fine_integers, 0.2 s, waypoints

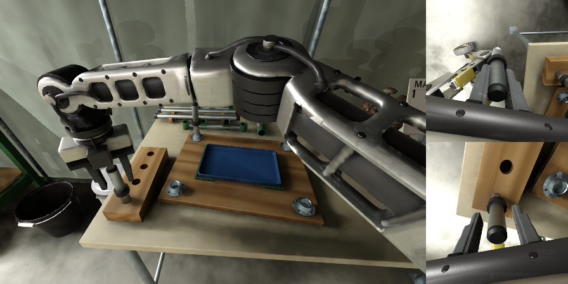R 438 129 117, 0 0 -100, 23 -97 0, 44. L 281 280 213, 0 0 -100, 85 -52 0, 21. Base. Camera 125 -20 426, 78 -18 -60, -23 -97 0
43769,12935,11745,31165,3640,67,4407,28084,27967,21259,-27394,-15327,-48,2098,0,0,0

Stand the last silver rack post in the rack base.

43781,12927,11743,31170,3646,64,41,28083,27963,21289,-27394,-15327,-48,32,17,-11,-1
